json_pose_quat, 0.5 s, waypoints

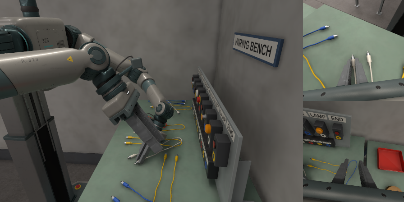R 621 -390 320, 57 1 -82, 1 -100 0, 34. L 507 -109 17, -43 -41 -81, -70 72 1, 13. Base. Camera 667 -794 607, -13 91 -38, 99 12 -3
{"right": {"position": [0.621, -0.390, 0.320], "rotation": [0.003, -0.954, -0.007, -0.299], "gripper": 0.034}, "left": {"position": [0.507, -0.109, 0.017], "rotation": [0.289, 0.357, -0.881, 0.114], "gripper": 0.013}, "base": [0.000, 0.000, 0.000]}

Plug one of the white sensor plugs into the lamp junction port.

{"left": {"position": [0.535, -0.093, 0.106], "rotation": [0.245, 0.582, -0.752, 0.187], "gripper": 0.000}}
